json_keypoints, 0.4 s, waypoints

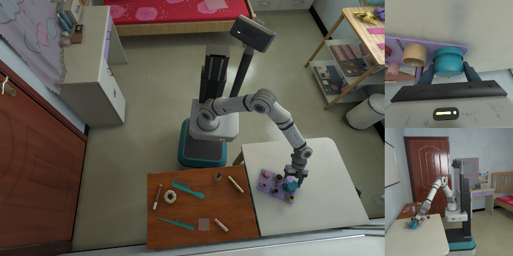R 470 497 40, 65 1 -76, -1 100 0, 69. Base. Camera 739 -78 1194, -44 -2 -90, -9 100 2
{"arm": {"points": [392.9, 496.2, 131.9, 471.0, 452.7, 40.2, 470.0, 542.1, 40.5]}, "base": [0.0, 0.0, 0.000]}

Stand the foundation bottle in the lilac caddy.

{"arm": {"points": [393.0, 496.4, 131.1, 471.1, 445.9, 39.3, 470.1, 549.3, 39.7]}}
